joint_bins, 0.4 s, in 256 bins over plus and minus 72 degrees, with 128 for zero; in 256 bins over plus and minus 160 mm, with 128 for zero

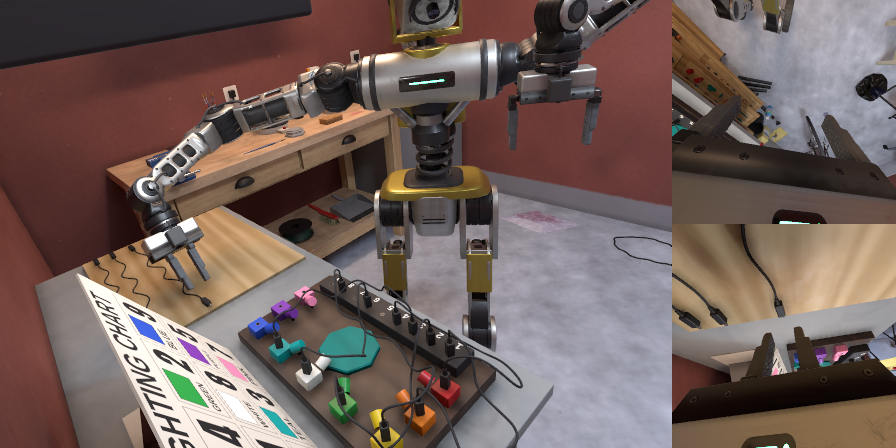R joints 49 77 -61 71 -62 67 103, 451 -473 72, 28 46 -85, -86 52 0, 28. L joints -12 128 34 140 -53 73 -120, 262 219 260, 0 0 -100, 0 100 0, 110. Torso joints 465. Base. Camera 1038 44 524, -84 -27 -47, -23 96 -15

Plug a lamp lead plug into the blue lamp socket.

123 126 129 121 138 127 117 64 128 128 128 128 128 128 128 255 128 128 128 128
